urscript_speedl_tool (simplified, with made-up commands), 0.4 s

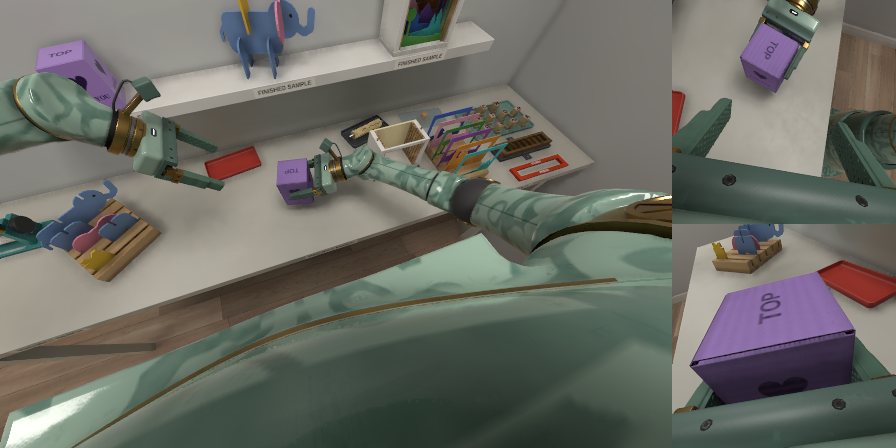R -121 533 409, -94 33 -5, -6 -2 100, 84. L -256 360 321, 60 77 22, 36 -1 -93, 100. Camera 629, 0 89 45, 100 0 0

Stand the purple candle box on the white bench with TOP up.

right: speedl(in_tool([-0.083, 0.000, 0.024, -0.06, 0.16, 0.05]), a=5)
right: rq_move(70)
left: speedl(in_tool([-0.009, 0.001, -0.019, 0.00, 0.00, -0.01]), a=5)
left: rq_move(23)
